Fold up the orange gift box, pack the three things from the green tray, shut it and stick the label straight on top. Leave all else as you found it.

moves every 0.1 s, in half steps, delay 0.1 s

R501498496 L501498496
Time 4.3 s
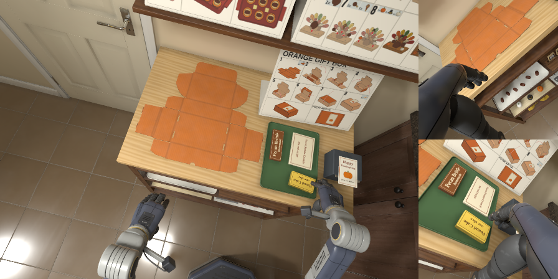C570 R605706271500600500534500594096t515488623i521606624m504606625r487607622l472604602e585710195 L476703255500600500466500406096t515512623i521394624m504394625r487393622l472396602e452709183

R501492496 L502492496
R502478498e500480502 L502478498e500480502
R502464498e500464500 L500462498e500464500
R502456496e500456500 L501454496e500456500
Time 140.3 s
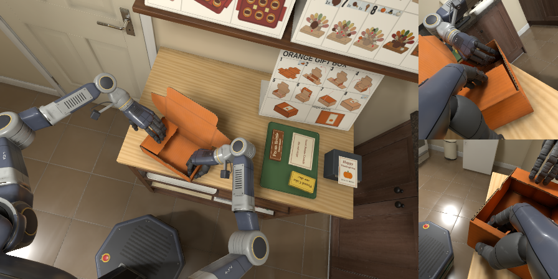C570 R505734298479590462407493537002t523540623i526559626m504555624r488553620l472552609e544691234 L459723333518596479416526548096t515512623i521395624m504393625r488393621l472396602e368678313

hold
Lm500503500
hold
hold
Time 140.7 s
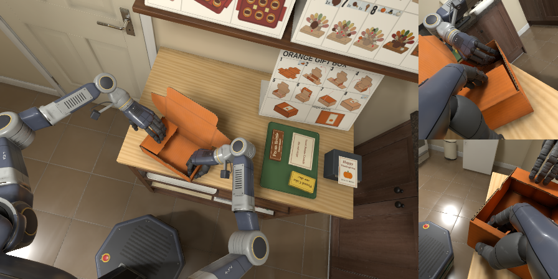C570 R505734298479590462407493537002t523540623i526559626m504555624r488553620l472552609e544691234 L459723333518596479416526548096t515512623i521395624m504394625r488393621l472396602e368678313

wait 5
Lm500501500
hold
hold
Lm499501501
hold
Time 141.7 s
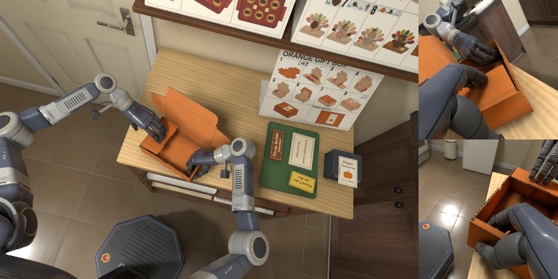C570 R505734298479590462407493537002t523540623i526559626m504555624r488553620l472552609e544691234 L459723333518596479416526548096t515512623i521395624m504394625r488393621l472396602e368678313

hold
hold
hold
hold
Lm500501500
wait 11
Lt500494502
Lt499478502
Lt499467503
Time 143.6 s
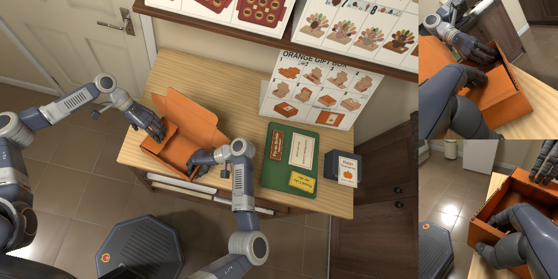C570 R505734298479590462407493537002t523540623i526559626m504555624r488553620l472552609e544691234 L459723333518596479416526548096t515511623i521395624m504394625r488393621l472396602e368678313

Lt499468501
Lt501475499
hold
hold
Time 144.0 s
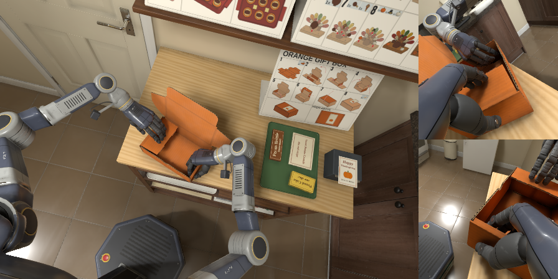C570 R505734298479590462407493537002t523540623i526559626m504555624r488553620l472552609e544691234 L459723333518596479416526548064t514473626i521395624m504394625r488393621l472396602e368678313

hold
hold
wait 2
L502502496500502512500
L505504491499502524500
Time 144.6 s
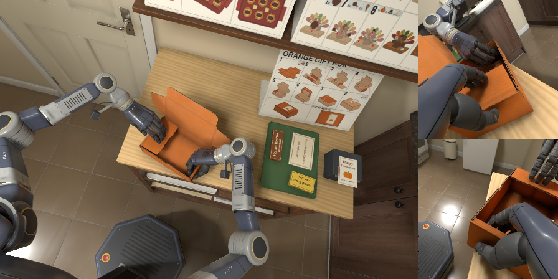C570 R505734298479590462407493537002t523540623i526559626m504555624r488553620l472552609e544691234 L459723333518596479416526548057t515466625i521395624m504394625r488393621l472396602e368678313

L507506489496504530500
L506508489494504531500
L502512486494504531500
L500520484494506529500
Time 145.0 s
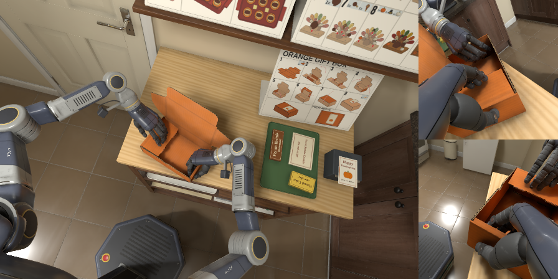C570 R505734298479590462407493537002t523540623i526559626m504555624r488553620l472552609e544691234 L459724331498597476414510549057t515466625i521395624m504394625r488393621l472396602e376672317

L498526484493504525500
L498530486493502523500e535492507
L498530486495502522500
L500526488495502520500
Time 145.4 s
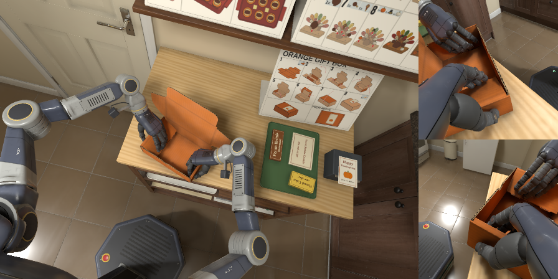C570 R505734298479590462407493537002t523540623i526559626m504555624r488553620l472552609e544691234 L458729327478593471414496552057t515466625i521395624m504394625r488392621l472396602e384670319

L499518492496500512500r500502501
L499506496499500504500t500498498r500501500
Lt499500499
Lt498500499
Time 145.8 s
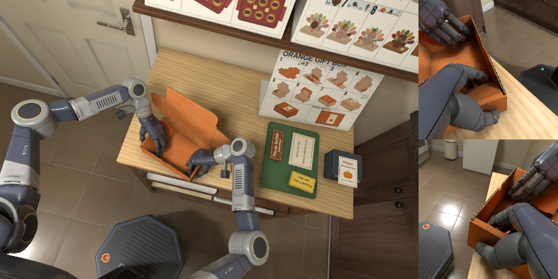C570 R505734298479590462407493537002t523540623i526559626m504555624r488553620l472552609e544691234 L457732326470590469415490552058t515467624i521395624m504394625r488393621l472396602e388670320

Lt499498498
Lt500495498
Lt502479494i500507501m500509500r500507501l499505503
Lt502478494i501514503m500514501r500514503l497512506
Li502515503l496513506
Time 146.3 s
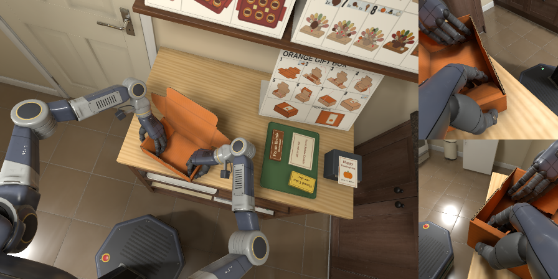C570 R505734298479590462407493537002t523540623i526559626m504555624r488553620l472552609e544691234 L457733326470590469415489552053t514464623i521397624m504395625r487394621l471397603e388670320

Li503511502m500506501r500508502l497513505
Li501511501m499501500r500502500l498513504
Li500511501m500505500r500499500l498513503
Li499510501r500502500l499514503
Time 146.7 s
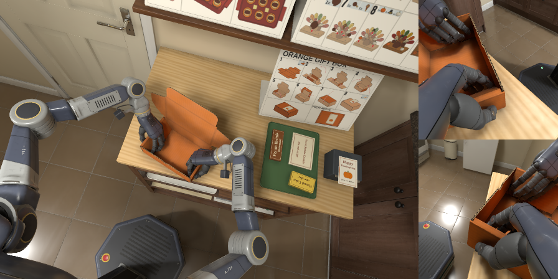C570 R505734298479590462407494537002t523540623i526558626m504555624r488553620l472552609e544691234 L456733326469590469416489552034t514460623i524414628m504406626r487405624l467412610e387670320

Li499510500l500514502
Li499511500l500513501
Lt503485494i499512499l503512501
Lt504484494i499513498l503512500
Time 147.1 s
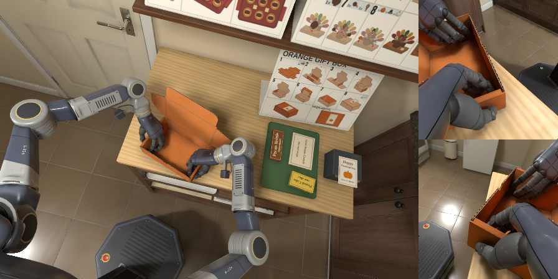C570 R505734298479590462407494537002t523540623i526558626m504555624r488553620l472552609e544691234 L456732326469590469416489553028t514461623i523425628m504411626r487406624l465423612e388670320

Li499513498l504512500
Lt503482493i499511498l502510500
Li499509499l501507500
Lt501481492
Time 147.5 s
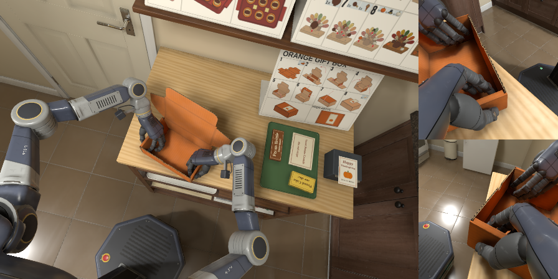C570 R505734298479590462407493537002t523540623i526558626m504555624r488553620l472552609e544691234 L457732326469590469416489553028t516463624i523430628m504411626r487406624l466428613e388670320

hold
Lt499504500i498514497m500505499r500498498l506485497
Ll507483496
Lt500504500i499513497m500505499r500500498l505486497
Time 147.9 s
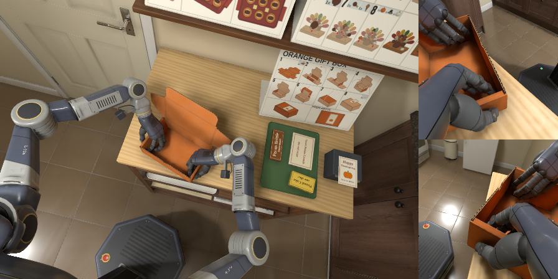C570 R505734298479590462407493537002t523540623i526559626m504555624r488553620l472552609e544691234 L457732325469590469416490553028t515466624i522432628m504414626r487406622l469420612e388670320

R501516496500500498500 Lt500502500m500505500r500504500
Lt500503500m500505500r500505500
Lm500505500r500505500l500499500
Lt501502500m500505500r500505500
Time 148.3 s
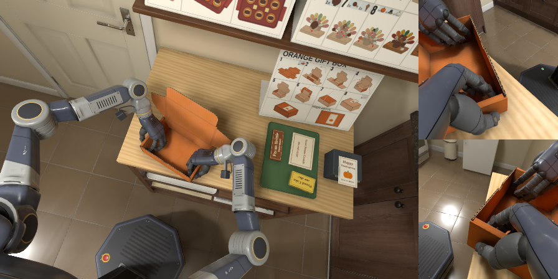C570 R505734298478590463407493537002t523540623i526559626m504555624r488553620l472552609e544691234 L458733325470590469416490552028t514471624i522435628m504420625r487410622l472411609e388670320

Lt501502500m500505500r500505500
Lm500505500r500505500l500499500
Lt500502500m500505500r500505500
Lm500505500r500505500
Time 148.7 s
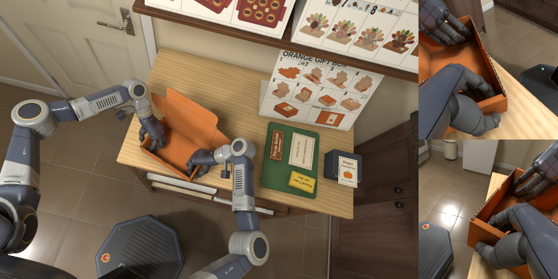C570 R505734298478590463407493537002t523540623i526559626m504555624r488553620l472552609e544691234 L458733325470590469415490552027t515473624i522435628m504427625r487416622l472410609e388670320

Lt500502500m500505500r500505500
Lm500505500r500505500
Lm500505500r500505500
Lt500494499i499512497m500501500r500511500l500501500
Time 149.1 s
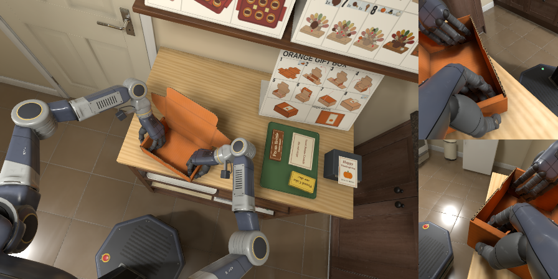C570 R505734298478590463407493537002t523540623i526559626m504555624r488553620l472552609e544691234 L458733325470590469415490552026t515475624i522435628m504432626r487422622l472410609e388670320

Lt502481495i498518494m500504498r500517500
Lt503471489i498524491m500507497r500516500l500502501
Lt503472489i498525490m500508497r500507498l500503501
R501514494500502498500 L496500503498500500500t504471488i499525490m500507498r501508497l500502501
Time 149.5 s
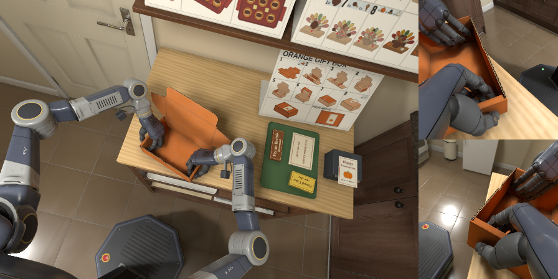C570 R505734298478590463407493537002t523540623i526559626m504556624r488553620l472552609e544691234 L458732325470590469416490553016t515469623i520439627m504435624r487434623l472411609e388670320

R499512494500510498500 L496500503495500493500i501524490
R497510494498514498500 L500500500493500489500i503524491m501504499r501503499l500499500
R495506493500516498500 L501498496492500487500t504477490m500503499r500502500l500498499
R493504491500516498500 L501498496492502487500
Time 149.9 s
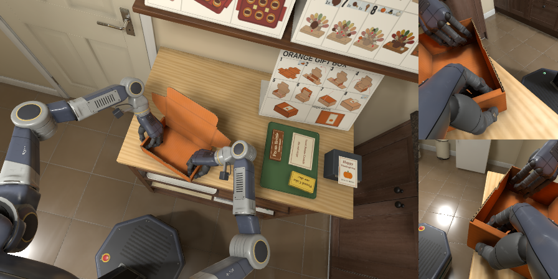C570 R505734298476590464410494543002t522539623i526558626m504556624r488554621l472552609e545693232 L457733326475590465415497553005t517463622i523445626m504442623r488441620l472412610e387672319

R491500491500516498500i494482492l501499500 L499498496492502487500t501475489
R493500495500514500500 L499498496493502489500
L501498494r500501500l500497499
hold
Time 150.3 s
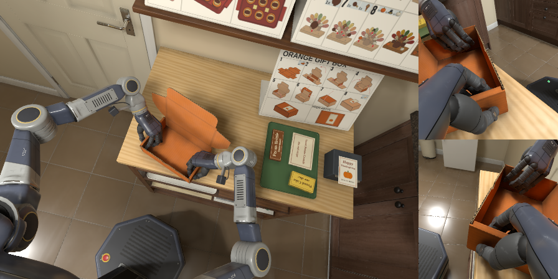C570 R504734297473590467415494552003t520539623i520557625m504556625r488555621l471555610e546695227 L457733326482590461415506553004t517463622i523445626m504443622r488442620l473414610e385676318

hold
R496506499497502506500 L503504494492502499500
R496510498494502511500 L502508496486504500500
R496514498494502513500t501530485i500484494r500495498l501497499 L502512496484506500500
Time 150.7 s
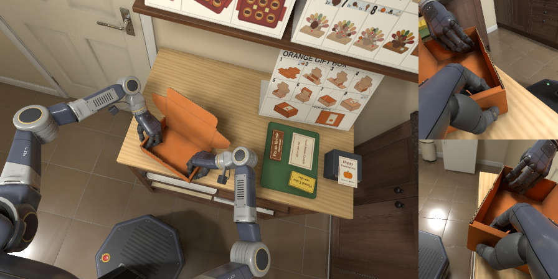C570 R504734297470589465415492552003t520539623i520557625m504556625r488555621l472554610e546696227 L457733326482589458416508553004t518463622i524445626m504443622r488443620l473414610e386676318

R496518498494502513500 L502516496484506500500t499476489i496520491m501502499r500502500
R494522497492502513500 L502520496484506500500
R495524495490504513500t499530485i499481492r500497499l501499499 L502524496486504500500t500476489m500501500
R495526495 L502524496490502501500
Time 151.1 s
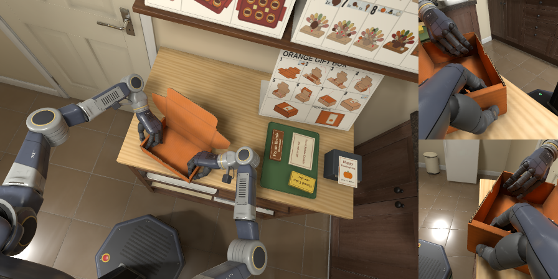C570 R504734297463586464416485551003t520538624i521556626m504555624r488554621l472553609e544697228 L457733326481584449418515555004t518462622i520444626m505443622r488444621l473414610e394679318

R495526495489504507500
hold
Li499522491r500502500
Rt499528487i497484493m500494498
R495520495489506505500t498522491i497488495m500496499r500499500e501504496
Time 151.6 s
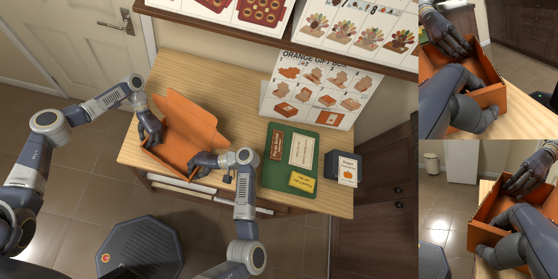C570 R504734297463586464416484551002t520538624i523555626m504555624r487553621l472553609e544697229 L457733327482584449419517556003t519462622i521444627m504443622r488444621l473414610e396679318

R493514493492506499500t497517494i497490496m500497499 L503522494
R493510493492506499500t497514495i498491496m500498499 Lr500502499
R495506495494504499500t497512496i500493497m500499499l501500500 L501522494493498507500
R495506495t497511497i500494498r501499500
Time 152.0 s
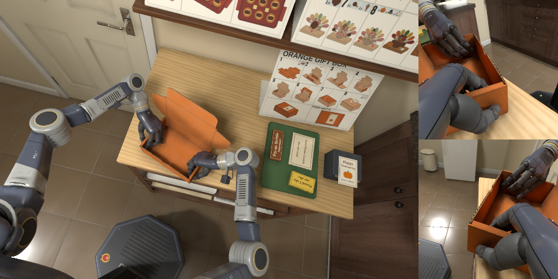C570 R504734296464586464416487553004t519537624i520556626m504555625r487554621l472554609e545696228 L457734327482584449419517556003t521462622i524444627m504443622r488445621l473413610e396679318

Rt498510497i500495498
R497512496495502505500t498509497m500499500
R497516496495500509500i500496498
R497522496495500509500t499509498i500496499
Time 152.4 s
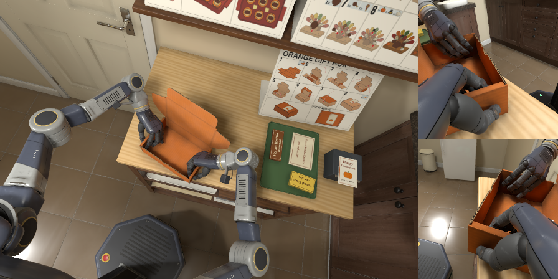C570 R504734296464586464417487554005t518536624i521556625m504556625r488554622l472554609e545696228 L457734327482584449419517556003t521462622i525444627m504443622r488445621l473413610e395679318

R498526498493500509500t500509498i500497499
R499526496t498509498i500496499
R499524496491502507500
Rt497509497
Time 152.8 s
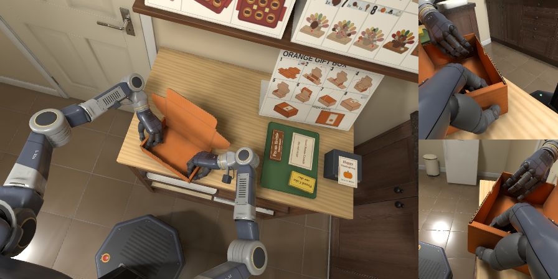C570 R503734296462585464416484552005t519535625i521555625m504555625r488554621l472554609e544696229 L457734327482584449419517556003t521462622i524444627m504443622r488445621l473413610e396679318

hold
hold
R499514496492506499500t498506498i500497499 L501518494499498508500
R497506496495506491500t499502500i500499500 L499514494507498511500e490492503
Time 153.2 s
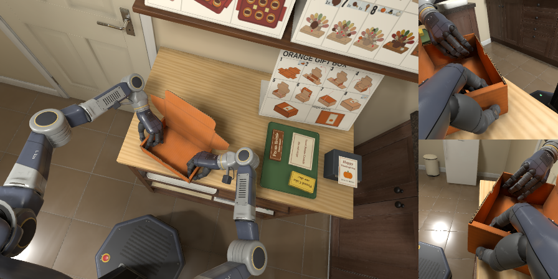C570 R503734296462585464416484552005t518535625i521555625m504555625r488553621l472554609e544697228 L457734327482584449419517556003t521462622i525444627m504443622r488445621l473413610e396679318

R495498495497506490500t500499500i500501500m500501500r500501500l500501500 L499510494509496511500e485486504
R495492495499504490500t500498500i500502500m500502500r500502500l500502500 L497506494509496509500
R497492496501502494500t500497500i500504500m500504500r500503500l500504500 L497506494507498505500
R499490496500502498500t500496500i500505500m500505500r500504500l500505500
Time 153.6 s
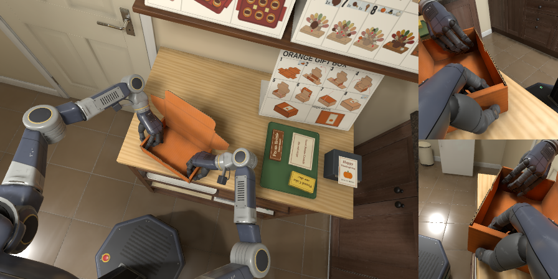C570 R503734296469588466416492554009t518533625i521557625m504556625r488555622l472555609e546696226 L457734327479587455417508555004t521462622i525444627m504442623r488444621l473413610e391676319

R501478496501504494500t499491500i500512500m500512501r500514500l500512500 L497508496500500502500
R504462499505508491500t498493500
R502446498512510487500l500509500
R501436496516510482500t498499500l501506500e525472479
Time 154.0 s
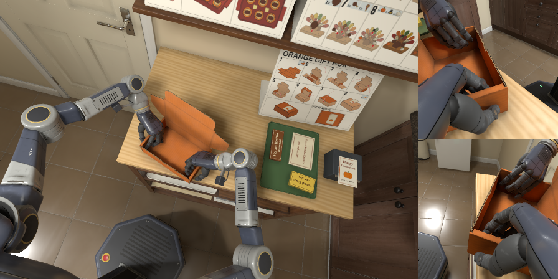C570 R504729296472591468418494557028t517525625i521568625m504567625r488567622l472566609e548695224 L457734327478587456417507555004t520462622i525444627m504442623r488444621l473413610e391676319

R499432494519514480500
R495434489518520482500
R494440487516526488500l500501500
R496446485513530492500 Lt500477490r500504498
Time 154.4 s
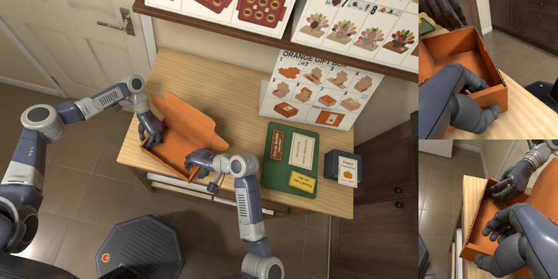C570 R504715296482597484425497566031t515524625i521570625m504569626r488570622l473572609e553689218 L457734327478587456417507555004t520462622i525444627m504442623r488444621l473413610e391676319

R496448485511532493500e516482468
R494450485509534493500
R494450485509534493500
R494450485511534493500
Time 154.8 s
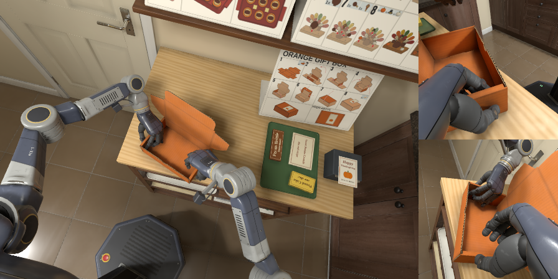C570 R503703293486599497443495582031t515524625i521570625m504569626r488570622l473572609e557685211 L457734327478587456417507555004t520462622i525444627m504442623r487444621l472413610e391676319

R494448487511534493500
R493448489509534493500e514458500
R493448493507534493500
R490448497507534495500
